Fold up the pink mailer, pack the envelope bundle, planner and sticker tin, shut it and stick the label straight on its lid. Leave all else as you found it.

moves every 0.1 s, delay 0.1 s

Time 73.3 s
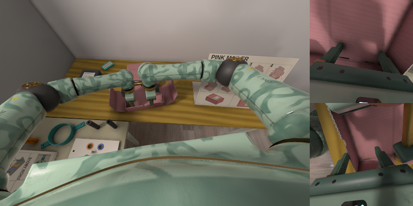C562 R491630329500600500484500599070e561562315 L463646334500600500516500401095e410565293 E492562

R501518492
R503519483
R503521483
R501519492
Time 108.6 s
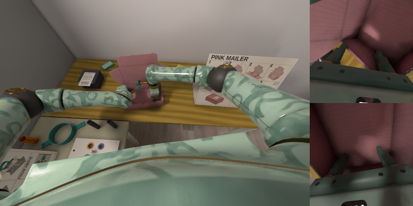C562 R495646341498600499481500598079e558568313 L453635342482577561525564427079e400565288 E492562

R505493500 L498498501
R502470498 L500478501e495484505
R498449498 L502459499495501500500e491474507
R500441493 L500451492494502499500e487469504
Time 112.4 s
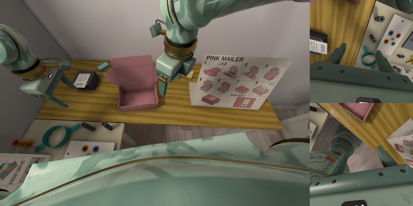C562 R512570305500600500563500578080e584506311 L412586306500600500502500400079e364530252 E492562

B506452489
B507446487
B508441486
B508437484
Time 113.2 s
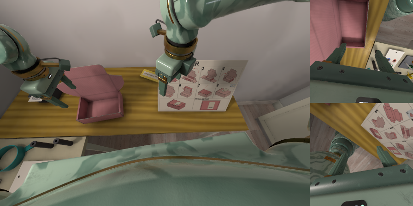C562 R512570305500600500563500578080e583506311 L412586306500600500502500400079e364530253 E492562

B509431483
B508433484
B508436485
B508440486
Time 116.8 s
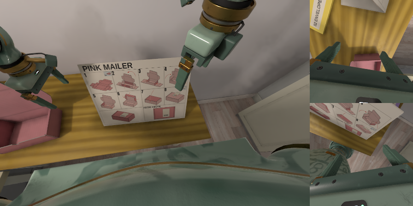C562 R528550303498600502572500569110e600489291 L402584311501600499502499400108e364536250 E492562

R529481538500508500500 L490501532
R527489546501508500500 L494502534
R524496551501509500500 L496503536501502501500
R523500553502509500500 L498504536501504501500
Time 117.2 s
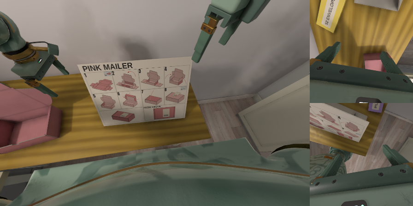C562 R539544320498600502580501560110e606493289 L398585324500600499501499400108e368538260 E492562

R522502554502509500500 L499504536501505500500
R522502554502509500500 L499504536501506500500
R521502555501509500500 L500506535501507500500
R521503554501508500500 L502508533501507501500
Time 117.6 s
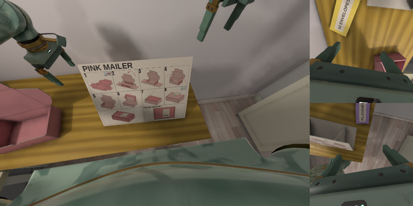C562 R547545342497600503587501549110e603497293 L398587339501600499492499400108e375540271 E492562

R520506552502508500500 L505510529501507501500
R518510548502508500500 L507513526501506500500
R512517539502507500500 L510517523501506500500
R506525529502507500500 L513521521501507500500
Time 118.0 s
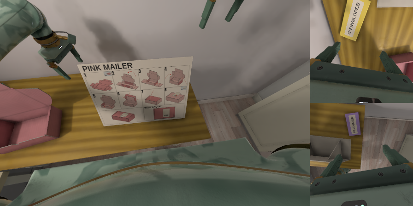C562 R554549362497600504592501540110e598502300 L401592350501600499483499401108e384543281 E492562

R500536519502507500500 L517524517502507501500
R496545511502507500500 L519525515502507501500
R492552503 L520527514501507500500
R489554499 L519525513501507500500
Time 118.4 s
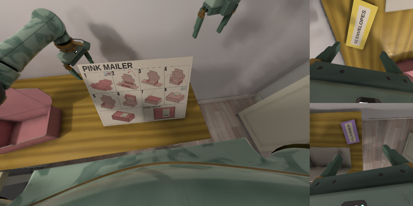C562 R553567367498600506595500532110e596510305 L408603357500600500473500404108e393549286 E492562

R488556497e497521508 L512516508
R488555497
R488554497 L500500499500500500500
R487555497
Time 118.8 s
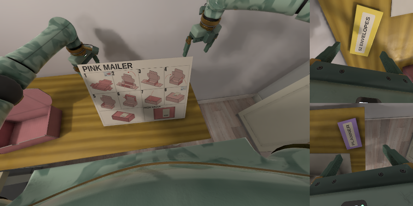C562 R548590366498600506595500532110e595520308 L411607359500600500470500405108e396551288 E492562

R488556497
R489552497
R493532497
R497511499
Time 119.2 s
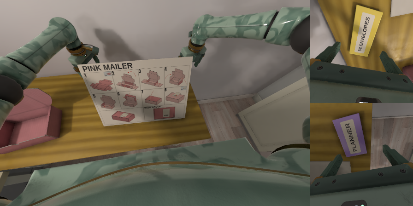C562 R544610365498600506595500532110e591530311 L411607359500600500470500405108e396551288 E492562

hold
hold
R491513499 L500517498
R482526499500501499500 L500533497
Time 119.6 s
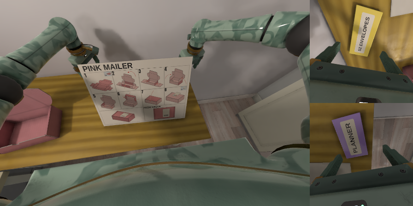C562 R542612365497600507595501532110e589531312 L411609359500600500470500405108e397552288 E492562

R482533499 L500540497
R488530500 L500535499
R495525499e490513503 L501527498
R498518499e493508502 L501518499
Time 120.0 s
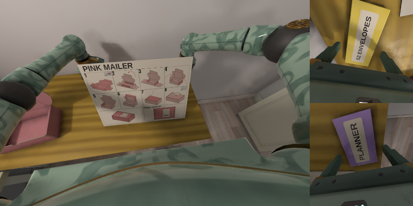C562 R537625365498600506595500531110e582538314 L411624358500600500470500405108e400559287 E492562

R499509500 L500510500
R500503500
hold
L500499499
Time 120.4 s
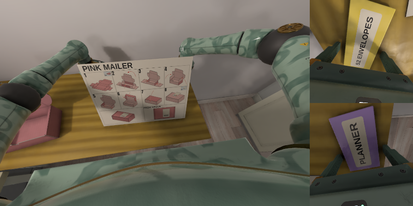C562 R537627365498600506595500531110e582539314 L411627358500600500470500405108e401560288 E492562

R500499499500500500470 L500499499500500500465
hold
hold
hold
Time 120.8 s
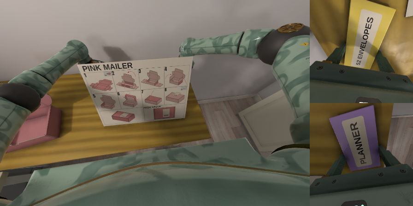C562 R537627365498600506595500531088e582539314 L411627358500600500470500405079e401560287 E492562

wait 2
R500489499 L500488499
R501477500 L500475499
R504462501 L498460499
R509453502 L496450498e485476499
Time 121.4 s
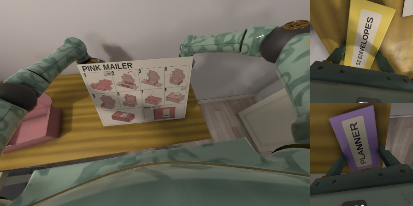C562 R537621365498600506595500531088e584535313 L411620358500600500470500405079e398556287 E492562

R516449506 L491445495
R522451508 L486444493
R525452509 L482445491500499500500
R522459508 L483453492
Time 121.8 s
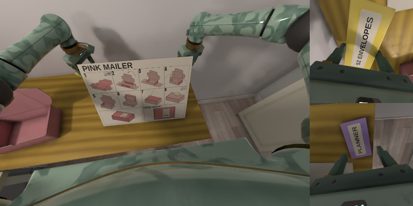C562 R544601368498600507595500531080e591525310 L407598356500600501470501405079e390546285 E492562

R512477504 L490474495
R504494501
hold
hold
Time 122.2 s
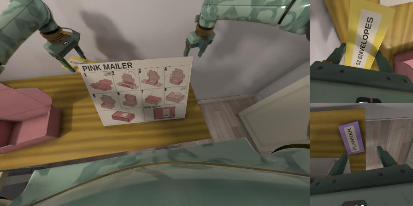C562 R549593369498600506595500531080e593522309 L403589355500600500470500404079e388542284 E492562

hold
R491519499498500500530
R481540499496501499500
R477552498496501498500
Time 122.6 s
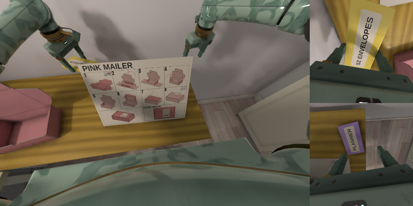C562 R546598370498600504595500531109e588527312 L403589355500600501470500404079e388542284 E492562

R479551498497500499500
R486548498498500500500
R491544499
R496535500
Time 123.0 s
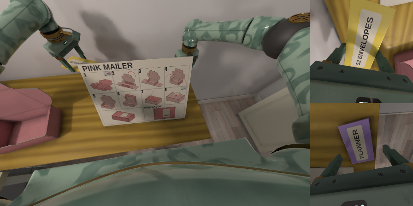C562 R539619369500600499595500530110e579539315 L403589355500600500470500404079e388542284 E492562

R498524500
R500511500
hold
hold
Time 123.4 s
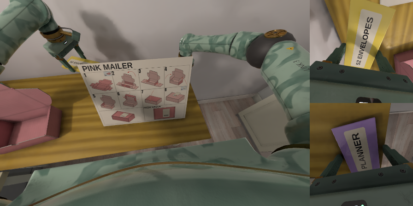C562 R538628369500600500595500530110e577543315 L403589355500600500470500404079e388542284 E492562

R500500499500500500470
hold
hold
hold
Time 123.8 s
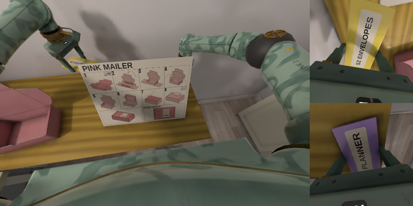C562 R538628369500600500595500530088e577543315 L403589355500600500470500404079e388542284 E492562

hold
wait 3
R500493499e500492501
R499485499e502488501
R499477499e505485501
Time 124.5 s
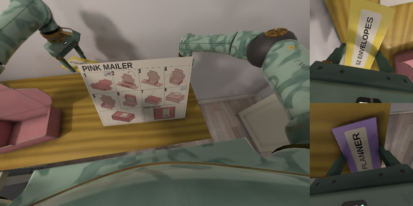C562 R538626369500600500595500530088e577541315 L403589355500600500470500404079e388542284 E492562

R498473498
R498466499
R498463499
R498475499
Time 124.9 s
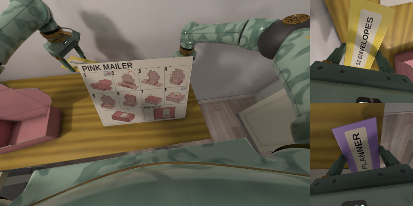C562 R537613369500600500595500530088e580533315 L403589355500600500470500404079e388542284 E492562

R499490499
hold
hold
R501477500 L494483496
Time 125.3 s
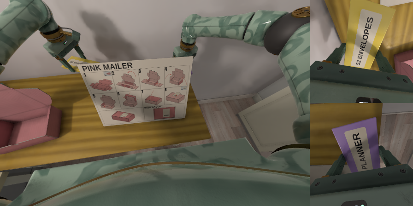C562 R537610369500600500595500530088e580532315 L403589354500600500470500404079e388542284 E492562

R502455501 L488467493
R503442501 L484458491
R503444501e503471496 L485460491
R502445502e500471496 L486461491500496500500
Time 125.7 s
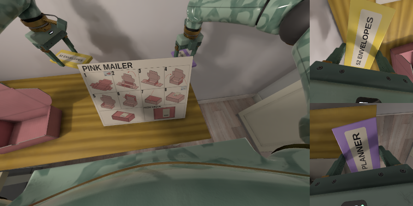C562 R538590370500600500595500530088e583522314 L398575352500600501470501404079e384535282 E492562

R502445502e497471496 L486462488499492500500
R503444502 L488465483499490500500
R503444502 L491469479500491500500
R502445501 L495475474500491500500
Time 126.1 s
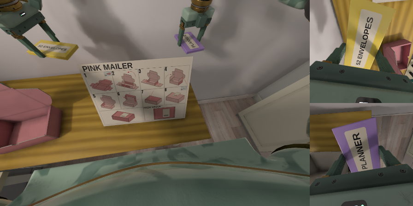C562 R539568371500600500595500530088e581511312 L393561346500600501482501402079e380526277 E492562

R502446499 L497480470499491500500
R501451494 L500486465499490500500
R500457488 L503492461500489499500
R498467480 L506497458500489499500
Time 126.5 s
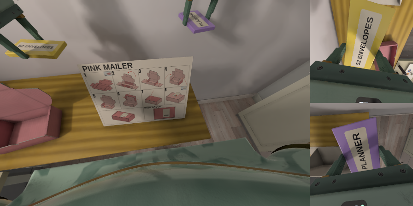C562 R539548369500600500595500530088e579501309 L392554332499600501497501400079e372522266 E492562

R496476473500499500500 L508500457499489499500
R494487464500494500500 L509502457499489500500
R493494456500489500500e523488484 L509503457499489500500
R491501451499485500500e524492484 L509503457499489499500
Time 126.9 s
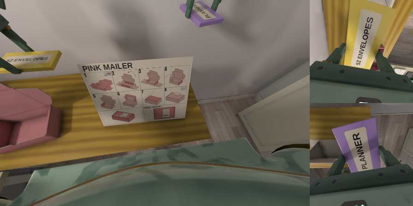C562 R537541355500600501593499538088e587495303 L395555315499600501513501401079e365521252 E492562

R490505449499483500500 L509503457499489499500
R489507449499481500500 L509503458499489499500
R490507449499481500500 L509503457499490500500
R490507449499481500500 L509503457499494500500
